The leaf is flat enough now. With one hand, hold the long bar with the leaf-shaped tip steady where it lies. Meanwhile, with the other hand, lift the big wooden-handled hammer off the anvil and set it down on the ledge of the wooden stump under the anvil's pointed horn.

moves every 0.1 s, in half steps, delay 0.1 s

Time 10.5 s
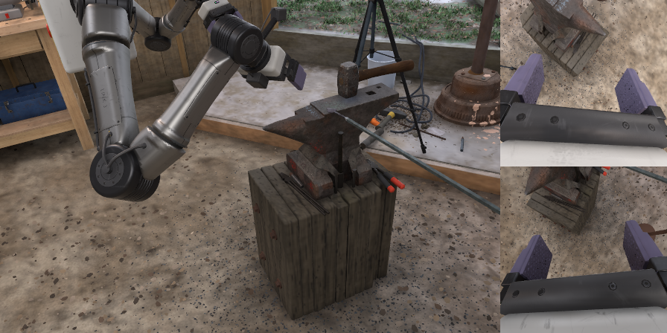C535 R510599466543572554583491445094e431615413 L478606587554570453435499424094e403622653

hold
B500498496
B500493485
B500485470
B500478456
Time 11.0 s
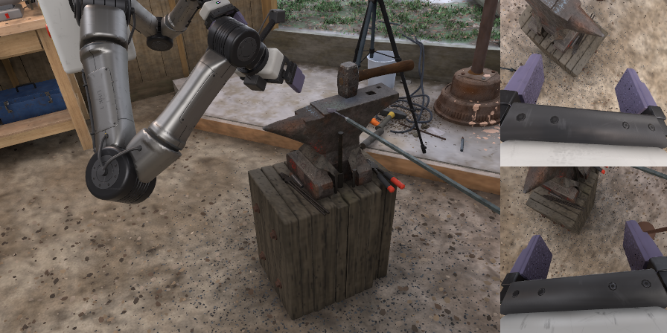C535 R508599462545572553582491443094e430615412 L480606583553570452433499425094e405622651

B501471444
B503466434
B504463428
B506463425
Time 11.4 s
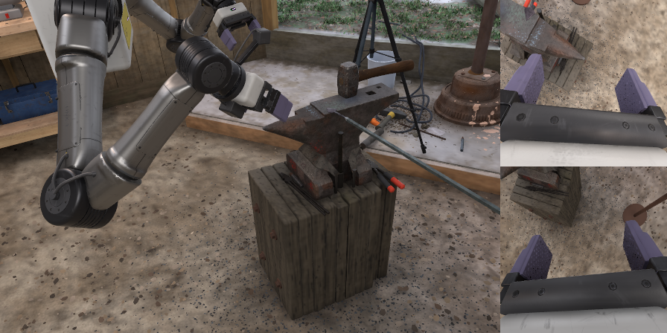C535 R499599431553572545571491430094e414615396 L492607555544570443422499438094e427622637

B508463425
B510465429
B511469436
B510475445
